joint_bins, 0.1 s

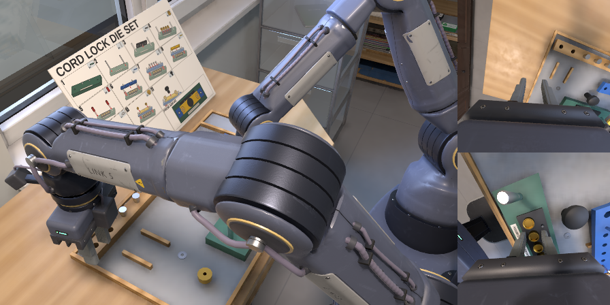R joints -27 41 9 104 -29 51 -19, 395 10 52, 0 0 -100, 97 -25 0, 32. L joints 4 30 2 76 -22 75 18, 530 293 161, 0 0 -100, 24 -97 0, 32. Torso joints 425. Base. Camera 147 561 740, 35 -65 -67, -88 -47 0

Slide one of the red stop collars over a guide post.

128 125 129 126 130 133 126 86 128 128 128 128 128 128 128 74 128 128 128 128
